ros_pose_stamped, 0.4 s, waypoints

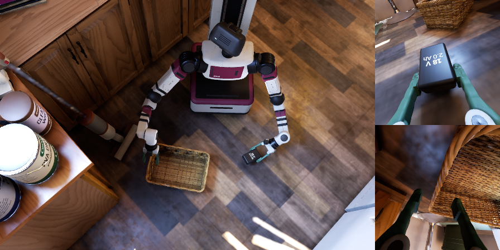R 551 -421 143, 50 -7 -86, 15 99 0, 65. L 477 220 61, 43 -76 -50, -87 -49 0, 66. Camera 1020 -202 2190, -32 0 -95, -2 100 1
right_pose: {position: {x: 0.5510, y: -0.4208, z: 0.1425}, orientation: {x: 0.074, y: 0.963, z: -0.019, w: 0.260}}
right_gripper: {position: 0.0650}
left_pose: {position: {x: 0.4774, y: 0.2203, z: 0.0606}, orientation: {x: 0.748, y: -0.435, z: 0.432, w: 0.254}}
left_gripper: {position: 0.0661}

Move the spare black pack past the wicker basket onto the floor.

right_pose: {position: {x: 0.5670, y: -0.4233, z: 0.1134}, orientation: {x: 0.074, y: 0.964, z: -0.022, w: 0.256}}
left_pose: {position: {x: 0.4781, y: 0.2193, z: 0.0417}, orientation: {x: 0.747, y: -0.435, z: 0.433, w: 0.254}}
left_gripper: {position: 0.0563}
